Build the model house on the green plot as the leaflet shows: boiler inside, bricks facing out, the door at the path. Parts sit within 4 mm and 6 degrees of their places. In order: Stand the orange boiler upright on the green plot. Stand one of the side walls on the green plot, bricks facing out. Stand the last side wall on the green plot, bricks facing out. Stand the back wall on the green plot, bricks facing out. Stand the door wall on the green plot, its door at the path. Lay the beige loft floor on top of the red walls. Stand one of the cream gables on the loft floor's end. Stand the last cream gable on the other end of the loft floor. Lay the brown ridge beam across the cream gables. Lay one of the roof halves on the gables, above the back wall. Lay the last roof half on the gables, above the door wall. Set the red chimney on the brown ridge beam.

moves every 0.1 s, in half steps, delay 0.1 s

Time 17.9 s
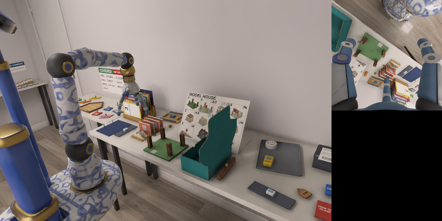C523 R450609521500600501418500558142t500418647i571541647m429541647e402536456

hold
R500494500
R500480500e500482500
R500464500e500464500
R500454500e500456500
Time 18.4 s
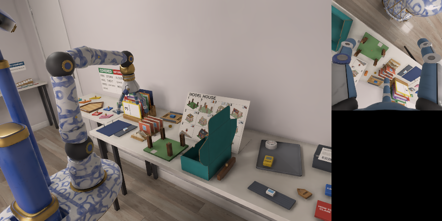C523 R450604521500600501418500558142t500418647i571541647m429541647e402532456

R500450500e500458500
R500452500e500458500
R500462500e500458500
R500476500e501460502
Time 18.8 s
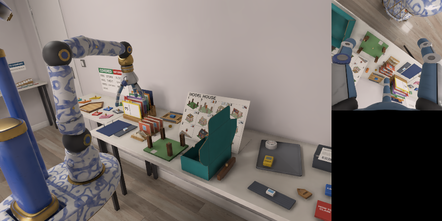C523 R450594521500600501418500558142t500418647i571541647m429541647e402523456

hold
hold
hold
hold
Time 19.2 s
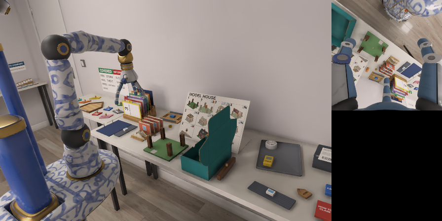C523 R450593521500600501418500558142t500418647i571541647m429541647e402520456

hold
R522512506499506498500t500504500i496498500m504498500
R547528513498512497500t500510500i492495500m508495500
R566548518497520492500t500512500i490494500m510494500
R573560521497524490500t500510500i491495500m509495500
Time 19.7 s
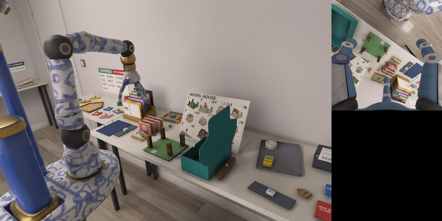C523 R456597523502600500422502563134t500425647i565537647m435537647e406521464

R577568520497526490500t500507500i491495500m509495500
R578570521497528490500t500506500i491495500m509495500
R578570521498528487500t500505500i491495500m509495500
R576572521498528487500t500506500i491495500m509495500
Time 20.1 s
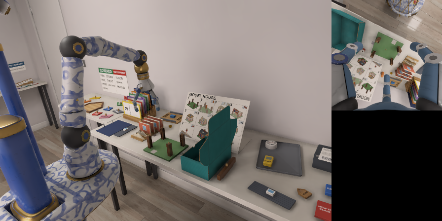C523 R473612527508600495437508577110t500435647i554531647m446531647e413525479

R576572521499528486500t500507500i491495500m509495500
R576570521500528487500t500508500i491494500m509494500
R566566518500524487500t500508500i490494500m510494500
R555558514502520489500t500508500i490494500m510494500
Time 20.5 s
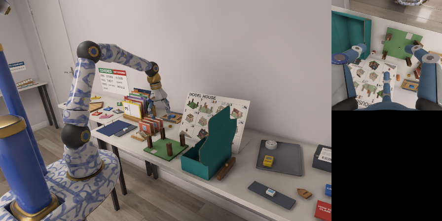C523 R489627531514599491455514588089t500443647i544525647m456525647e422533494

R537542510501514492500t500508500i490494500m510494500
R519526506t500508500i489494500m511494500
R507512502t500510500i495497500m505497500
Rt500512500i495497500m505497500
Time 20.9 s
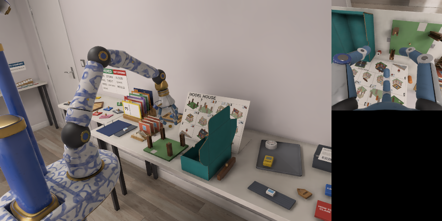C523 R496636533518598490463516591064t500453647i532518647m468518647e426538499

R500500500t500512500i497498500m503498500
Rt500503499i493496498m507496498
Rt500511496i482490493m518490493
Rt500503499i497499499m503499499
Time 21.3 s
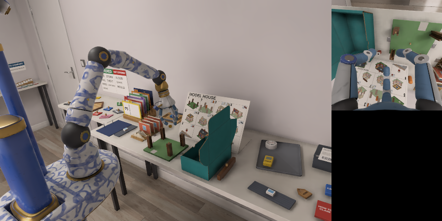C523 R497636533518598491463516591048t500464647i526515646m474515646e426538498

Rt500511498i491495497m509495497 B503504499
Rt500499502i509505503m491505503 B508512498
B515520496
B521528494
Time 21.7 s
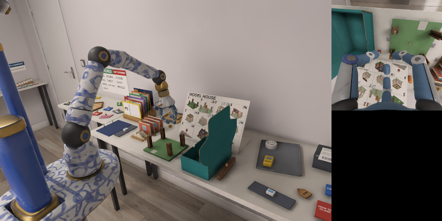C523 R495636538518598491463516592040t500470646i523514645m476513645e424537504

B526535492
Rt500499500 B530541491
B534546491
B537550490
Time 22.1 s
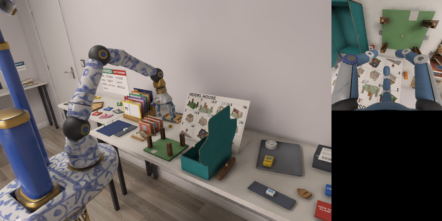C523 R491636555518598490465516593047t500468647i527516646m473516646e419537523

B540553489
B541554488
B541554488
B540553489
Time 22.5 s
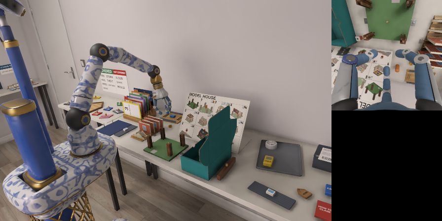C523 R486636580518598489469516594047t500468647i527516646m473516646e413537550

B538551489
B535548490
B532543491
B528538492
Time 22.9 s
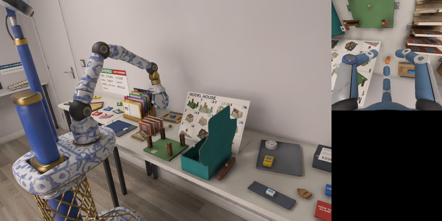C523 R482636602517598489472516595047t500468647i527516646m473516646e408537574

B523531493
B517523495
B511515497
B505507499
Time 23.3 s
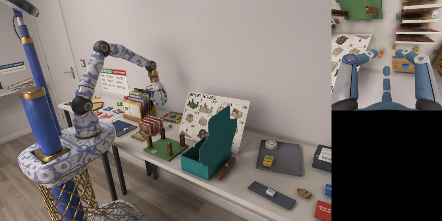C523 R480636613517598488473516595047t500468647i527516646m473516646e406537586

hold
hold
hold
hold
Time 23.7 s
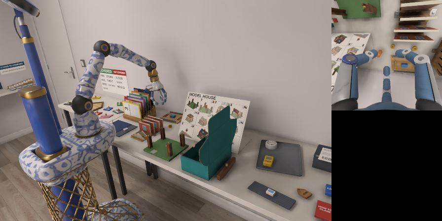C523 R480636613517598489473516595047t500468647i527516646m473516646e406537586

hold
hold
R522514503500506497500
R549530509500514493500
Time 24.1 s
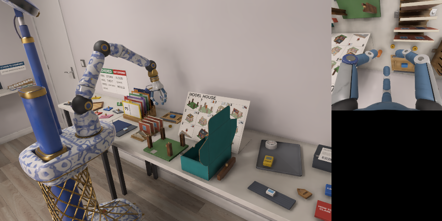C523 R482637613518598488475516595047t500468647i527516646m473516646e407539587

R570548510498520491500
R577564513499524488500
R581572512501526484500
R578574511501526484500
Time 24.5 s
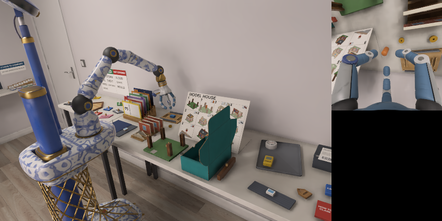C523 R500652616523596483496518598047t500468647i527516646m473516646e418553597

R572568509502526486500
R562562509503522488500
R540546507503514490500
R521530502501506494500
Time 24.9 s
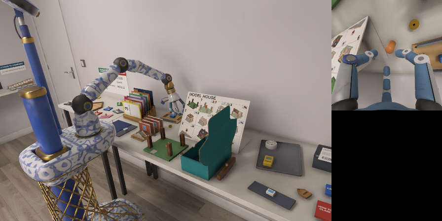C523 R512663617527594480511517598047t500468647i527516646m473516646e426568602

R508514501
hold
hold
hold
R505520496
